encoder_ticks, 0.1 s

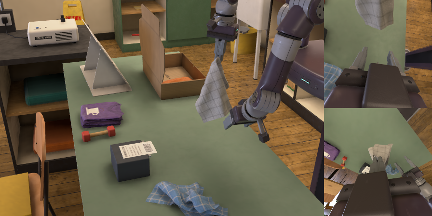R joints -20 2 30 96 -2 48 151, 414 -69 331, 9 0 -100, -77 64 -7, 2. L joints 12 30 39 93 64 49 -161, 413 109 165, 3 -69 -72, -100 0 -4, 60. Torso joints 811. Base. Camera 924 1137 815, -22 -86 -47, -97 25 -1
1823,2070,2385,3137,2022,2595,3763,2,2186,2391,2494,3111,2781,2609,219,60,811,0,0,2048

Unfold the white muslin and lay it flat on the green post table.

1821,2071,2384,3136,2020,2597,3766,6,2187,2391,2494,3111,2781,2609,219,60,811,0,0,2048
